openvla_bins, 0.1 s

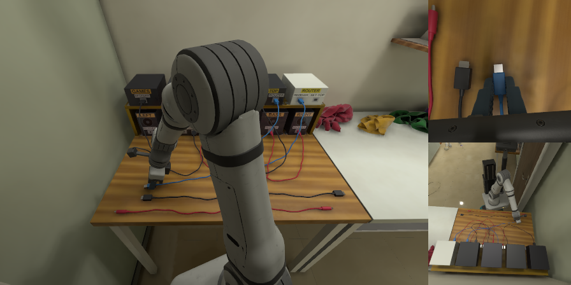R -236 158 675, -37 75 55, -20 -64 74, 15. Base. Head -21 41. Camera 1359, 0 -76 -66

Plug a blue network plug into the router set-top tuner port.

130 122 124 128 131 130 0 128 128 128 128 128
